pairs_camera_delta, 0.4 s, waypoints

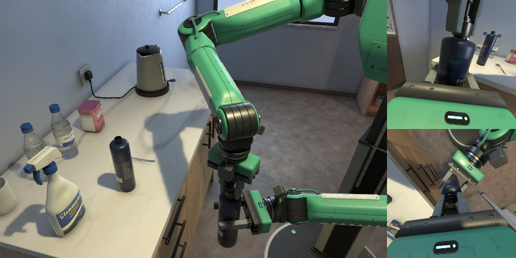R 93 153 708, 2 80 59, 83 32 -46, 29. L 72 230 758, -99 8 -11, -14 -57 81, 55. Camera 850, 0 -81 -58

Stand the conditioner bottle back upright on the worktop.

R: position x=+0 y=+0 z=+1 rotation rx=+1.0 ry=+39.5 rz=+29.6 grip=-5 | L: position x=+0 y=+0 z=-1 rotation rx=+0.3 ry=-0.1 rz=+0.0 grip=-6
